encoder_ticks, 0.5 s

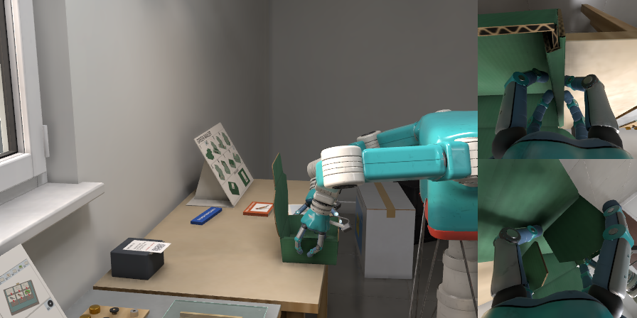R joints 57 51 -64 101 97 -49 -42, 450 -94 788, 0 67 -75, 0 75 67, 93, tips 0 -38 122, 82 0 118, 0 68 123, -92 0 112. L joints 86 44 -94 112 65 -69 47, 455 129 789, 30 1 -95, -67 71 -20, 21, tips 0 18 122, 26 0 121, 0 -17 121, -20 0 123. Torso joints 367. Base. Camera 280 1746 1410, 22 -95 -21, -98 -22 -1
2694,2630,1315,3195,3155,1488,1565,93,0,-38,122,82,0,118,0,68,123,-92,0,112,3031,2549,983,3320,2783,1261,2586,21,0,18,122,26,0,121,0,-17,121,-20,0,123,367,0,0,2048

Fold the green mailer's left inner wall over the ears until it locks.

2692,2628,1314,3194,3154,1492,1568,94,0,-39,123,78,0,120,0,68,123,-91,0,113,3026,2539,981,3299,2779,1268,2577,11,0,13,120,22,0,120,0,-13,120,-11,2,119,367,0,0,2048
